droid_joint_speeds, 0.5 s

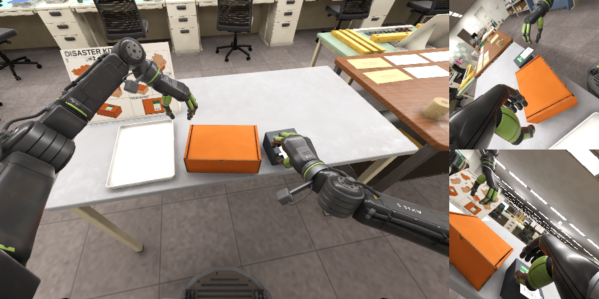R joints 31 62 -59 137 -12 -55 75, 455 -161 924, 57 15 -81, 78 21 59, 26, tips 15 27 124, 21 68 125, 4 68 126, -13 69 122, -28 71 109. L joints 75 28 -58 60 94 -83 -59, 592 147 951, 3 4 -100, -9 100 4, 40, tips 15 -19 124, 21 -74 126, 4 -74 125, -13 -74 122, -28 -77 109. Torso joints 399. Base. Head 0 50. Camera 100 0 1363, 64 0 -77, 0 -100 0

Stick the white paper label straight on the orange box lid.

[-0.80, 0.48, 0.27, -0.23, -1.44, 0.33, 1.32, 0.71, 0.000, 0.000, 0.000, 0.000, 0.000, 0.000, 0.000, 0.000, 0.000, 0.000, 0.000, 0.000, 0.000, 0.000, 0.000, -0.02, 0.11, 0.03, 0.08, 0.05, -0.13, -0.10, 0.58, 0.000, 0.000, 0.000, 0.000, 0.000, 0.000, 0.000, 0.000, 0.000, 0.000, 0.000, 0.000, 0.000, 0.000, 0.000, 0.000, 0.000, 0.000, 0.000, 0.00, 0.00]
